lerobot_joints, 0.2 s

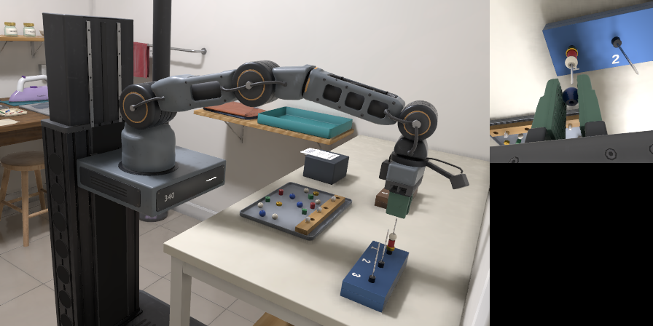R joints -8 66 35 0 80 8, 691 86 139, -1 0 -100, 0 -100 0, 16. Torso joints 495. Base. Camera 829 -760 477, -50 81 -32, 84 54 8
{"j1.pos": -7.7, "j2.pos": 65.9, "j3.pos": 34.7, "j4.pos": 0.1, "j5.pos": 79.7, "j6.pos": 7.9, "grip.pos": 17, "t1.pos": 495.0, "forward.pos": 0.0, "left.pos": 0.0, "turn_left.pos": 0.0}

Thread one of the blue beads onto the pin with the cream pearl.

{"j1.pos": -7.7, "j2.pos": 65.7, "j3.pos": 34.0, "j4.pos": 0.1, "j5.pos": 80.7, "j6.pos": 7.9, "grip.pos": 11, "t1.pos": 495.1, "forward.pos": 0.0, "left.pos": 0.0, "turn_left.pos": 0.0}
